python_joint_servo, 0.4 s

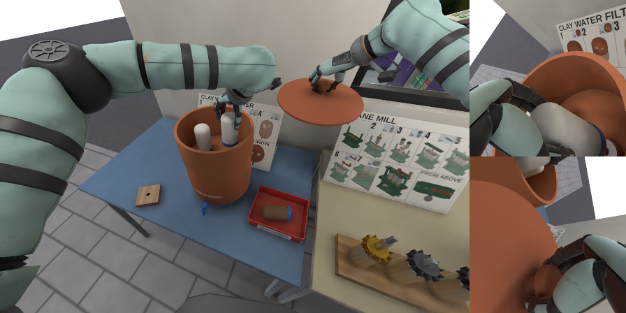R joints 96 51 -60 56 129 -78 -43, 692 -180 418, 43 -7 -90, 15 99 0, 23, tips 13 19 104, 18 55 105, 3 54 105. L joints 114 37 -89 82 121 -125 160, 577 86 356, -1 1 -100, -63 -78 0, 44, tips 13 -11 105, 17 -68 105, 3 -67 105. Torso joints 229. Base. Head 8 38. Camera 157 10 654, 68 10 -72, 13 -99 -2
right.servo_j([1.679, 0.884, -1.043, 0.973, 2.246, -1.364, -0.756])
right.gripper.move(0.023)
right.move_thumb(0.013, 0.019, 0.104)
right.move_index(0.018, 0.055, 0.105)
right.move_middle(0.003, 0.054, 0.105)
left.servo_j([1.982, 0.642, -1.552, 1.428, 2.118, -2.177, 2.785])
left.gripper.move(0.044)
left.move_thumb(0.013, -0.011, 0.105)
left.move_index(0.017, -0.068, 0.105)
left.move_middle(0.003, -0.067, 0.105)
torso.move(0.229)
base.move(0.000, 0.000, 0.000)
head.move(0.131, 0.662)

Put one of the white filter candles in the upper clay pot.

right.servo_j([1.678, 0.887, -1.044, 0.980, 2.246, -1.363, -0.753])
right.gripper.move(0.007)
right.move_thumb(0.014, 0.040, 0.098)
right.move_index(0.017, 0.037, 0.098)
right.move_middle(0.004, 0.047, 0.102)
left.servo_j([1.882, 0.626, -1.542, 1.461, 2.012, -2.135, 2.816])
left.gripper.move(0.029)
left.move_thumb(0.015, -0.041, 0.097)
left.move_index(0.017, -0.048, 0.101)
left.move_middle(0.003, -0.055, 0.102)
torso.move(0.231)
head.move(0.134, 0.661)
